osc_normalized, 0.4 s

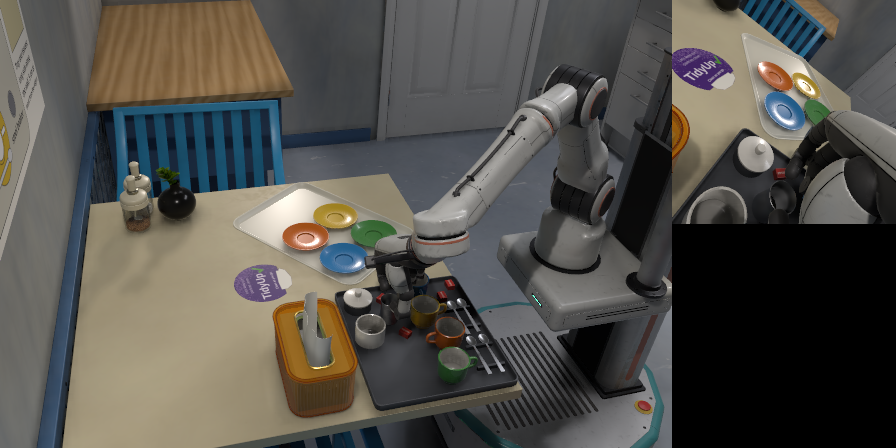R 585 181 805, 1 0 -100, 0 -100 0, 24, tips 23 35 154, 24 98 156, 9 62 106, -14 57 94, -30 55 85. Base. Camera 951 1082 1655, -22 -79 -57, -97 25 3

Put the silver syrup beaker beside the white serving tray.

[-0.003, 0.002, -0.099, 0.000, 0.000, 0.000, 0.65, 0.000, 0.000, 0.000, 0.000, 0.000, 0.000, 0.000, 0.000, 0.000, 0.000, 0.000, 0.000, 0.000, 0.000, 0.000, 0.000, 0.000, 0.000]
